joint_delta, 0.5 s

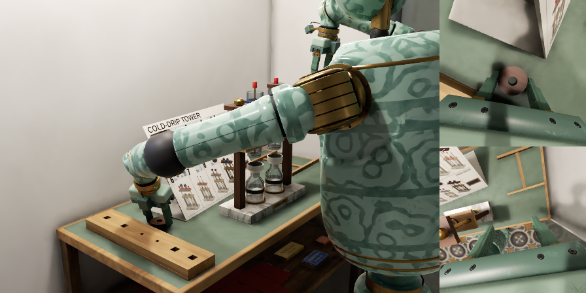R joints 130 76 -96 105 145 -129 77, 443 -423 379, 18 0 -98, -1 -100 0, 71. L joints 76 34 -88 66 110 -67 -29, 592 194 21, 10 -33 -94, -96 -26 -1, 53. Torso joints 300. Base. Camera -297 960 564, 63 -73 -27, -76 -65 -2

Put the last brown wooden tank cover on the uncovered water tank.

L518512501528506480526490 B500500500
